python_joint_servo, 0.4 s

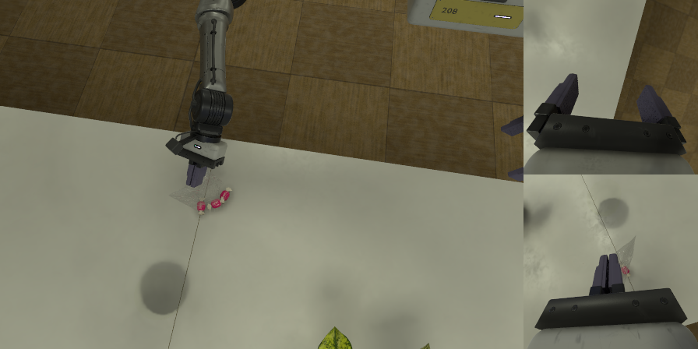R joints 37 80 -46 93 55 -40 -137, 556 -598 191, 72 -16 -68, -29 -95 -8, 1. L joints 72 38 -60 119 -88 82 -7, 445 67 315, 3 -52 -85, -100 -8 2, 94. Torso joints 310. Base. Camera 969 -375 1160, -42 -7 -91, -16 99 0
right.servo_j([0.638, 1.390, -0.796, 1.624, 0.958, -0.702, -2.390])
right.gripper.move(0.001)
left.servo_j([1.262, 0.660, -1.049, 2.082, -1.543, 1.434, -0.126])
left.gripper.move(0.094)
torso.move(0.310)
base.move(0.000, 0.000, 0.000)

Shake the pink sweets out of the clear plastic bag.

right.servo_j([0.643, 1.299, -0.796, 1.877, 0.708, -0.977, -2.100])
right.gripper.move(0.000)
